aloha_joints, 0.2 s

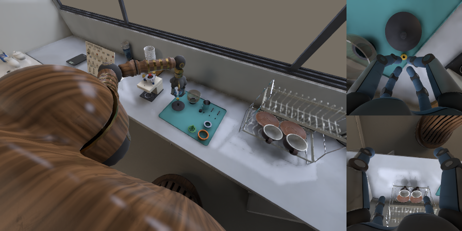R joints 102 97 -63 135 115 -104 -15, 365 -469 1303, 0 0 -100, 61 79 0, 195, tips 0 -110 179, 109 0 179, 0 109 179, -109 0 179. L joints 61 77 -96 92 76 -84 23, 697 419 957, 0 0 -100, -99 16 0, 25, tips 0 22 179, 22 0 179, 0 -22 179, -22 0 179. Torso joints 422. Base. Camera 94 41 1656, 47 33 -82, 57 -82 0
[1.067, 1.340, -1.683, 1.603, 1.331, -1.470, 0.395, 0.13, 0.000, 0.022, 0.179, 0.022, 0.000, 0.179, 0.000, -0.022, 0.179, -0.022, 0.000, 0.179, 1.784, 1.691, -1.096, 2.356, 2.001, -1.808, -0.265, 1.00, 0.000, -0.110, 0.179, 0.109, 0.000, 0.179, 0.000, 0.109, 0.179, -0.109, 0.000, 0.179, 0.422, 0.000, 0.000, 0.000]

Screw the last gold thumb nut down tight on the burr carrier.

[1.066, 1.327, -1.692, 1.594, 1.318, -1.461, 0.391, 0.13, 0.000, 0.022, 0.179, 0.022, 0.000, 0.179, 0.000, -0.023, 0.179, -0.023, 0.000, 0.179, 1.784, 1.691, -1.096, 2.356, 2.001, -1.808, -0.265, 1.00, 0.000, -0.110, 0.179, 0.109, 0.000, 0.179, 0.000, 0.109, 0.179, -0.109, 0.000, 0.179, 0.422, 0.000, 0.000, 0.000]
